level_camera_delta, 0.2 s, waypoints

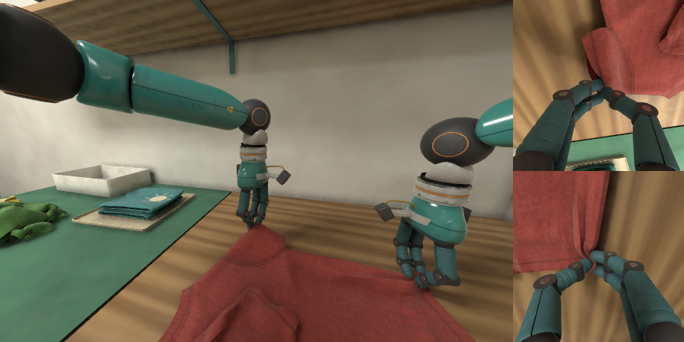R 289 256 257, 1 100 3, 14 -3 99, 0, tips 0 -17 143, 12 -3 144, -12 -4 144. L -7 214 368, 0 100 0, -51 0 -86, 0, tips 0 12 144, 12 0 146, -12 1 145. Base. Head 18 14. Camera 285, 0 25 97, 100 0 0

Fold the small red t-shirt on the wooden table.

R500498496502500500500t500520490i500485491m500485491 L495488484500493500500t500478488i500520488m500516490
